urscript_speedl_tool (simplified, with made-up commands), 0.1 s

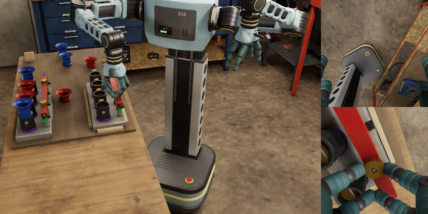R -173 720 1218, -1 100 -7, 99 -1 -16, 18, tips 18 -17 130, 19 17 130, -19 5 126, -19 -6 126. L 312 569 1205, 0 100 0, -77 0 -63, 112, tips 19 66 131, 19 -66 131, -19 -66 131, -19 66 131. Base. Camera 1702, 0 54 84, 100 -1 0

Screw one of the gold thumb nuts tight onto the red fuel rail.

right: speedl(in_tool([0.011, -0.017, 0.009, 0.01, 0.03, 1.25]), a=5)
right: rq_move(212)
right: set_thumb([0.000, -0.032, 0.001])
right: set_index([0.000, 0.011, 0.000])
right: set_middle([0.000, 0.032, 0.001])
right: set_ring([0.000, -0.012, 0.001])
left: speedl(in_tool([0.000, 0.000, 0.000, 0.00, 0.00, 0.00]), a=5)
left: rq_move(0)
left: set_thumb([0.000, 0.000, 0.000])
left: set_index([0.000, 0.000, 0.000])
left: set_middle([0.000, 0.000, 0.000])
left: set_ring([0.000, 0.000, 0.000])
set_base([0.000, 0.000, 0.00])
